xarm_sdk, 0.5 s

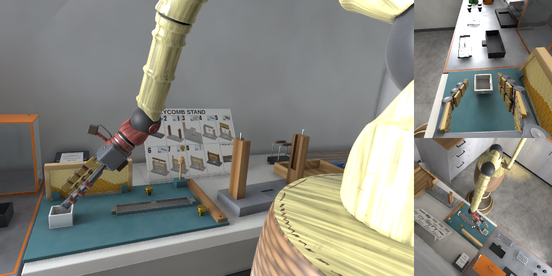R 721 135 937, 28 64 -71, 92 -40 0, 76. Base. Camera 23 361 1272, 67 -70 -24, -71 -70 7
arm.set_servo_cartesian([720.9, 135.4, 937.1, -179.9, -44.6, 66.6])
arm.set_gripper_position(493)
base.move(0.0, 0.0, 0.0)

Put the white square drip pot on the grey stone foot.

arm.set_servo_cartesian([721.6, 138.0, 925.5, -179.9, -44.5, 66.6])
